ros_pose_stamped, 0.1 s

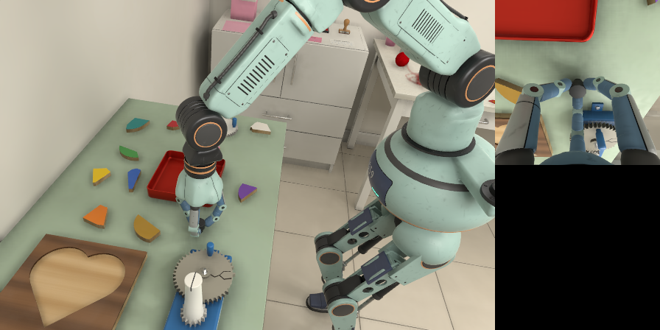R 518 209 24, 1 1 -100, -80 60 0, 22, tips 0 -19 146, 17 9 146, -16 9 146. Base. Camera 470 730 606, -6 -78 -62, -100 1 9
pose: {position: {x: 0.5177, y: 0.2093, z: 0.0241}, orientation: {x: -0.445, y: 0.896, z: 0.001, w: 0.006}}
gripper: {position: 0.0216}
thumb: {thumb_x: 0.0000, thumb_y: -0.0189, thumb_z: 0.1459}
index: {index_x: 0.0167, index_y: 0.0093, index_z: 0.1459}
middle: {middle_x: -0.0158, middle_y: 0.0093, middle_z: 0.1459}
base: {forward: 0.0000, left: 0.0000, turn_left: 0.000}

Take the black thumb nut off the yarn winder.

pose: {position: {x: 0.5177, y: 0.2093, z: 0.0237}, orientation: {x: -0.441, y: 0.898, z: 0.001, w: 0.006}}
gripper: {position: 0.0244}
thumb: {thumb_x: 0.0000, thumb_y: -0.0210, thumb_z: 0.1459}
index: {index_x: 0.0188, index_y: 0.0109, index_z: 0.1459}
middle: {middle_x: -0.0179, middle_y: 0.0109, middle_z: 0.1459}
